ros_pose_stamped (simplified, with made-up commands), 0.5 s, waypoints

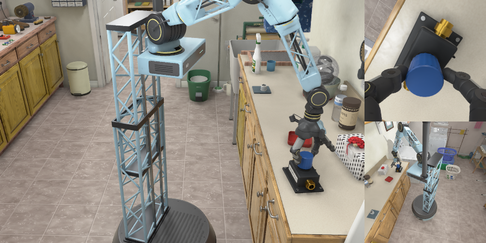R 708 -144 114, -1 0 -100, 64 77 0, 53, tips 0 -39 176, 30 124 157, 0 37 178, -30 125 157. Base. Camera 677 -1508 962, -30 83 -47, 94 33 -2
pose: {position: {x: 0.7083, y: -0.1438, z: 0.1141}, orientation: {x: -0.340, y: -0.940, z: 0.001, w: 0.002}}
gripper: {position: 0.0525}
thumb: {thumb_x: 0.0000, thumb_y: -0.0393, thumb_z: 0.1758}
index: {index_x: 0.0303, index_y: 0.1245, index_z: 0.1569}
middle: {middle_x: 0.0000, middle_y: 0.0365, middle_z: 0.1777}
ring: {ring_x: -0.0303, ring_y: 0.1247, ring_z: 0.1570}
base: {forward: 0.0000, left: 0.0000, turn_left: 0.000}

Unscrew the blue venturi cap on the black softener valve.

pose: {position: {x: 0.7081, y: -0.1438, z: 0.1135}, orientation: {x: 0.166, y: -0.986, z: -0.005, w: 0.002}}
gripper: {position: 0.0344}
thumb: {thumb_x: 0.0000, thumb_y: -0.0139, thumb_z: 0.1694}
index: {index_x: 0.0303, index_y: 0.1101, index_z: 0.1683}
middle: {middle_x: 0.0000, middle_y: 0.0013, middle_z: 0.1662}
ring: {ring_x: -0.0303, ring_y: 0.1111, ring_z: 0.1680}
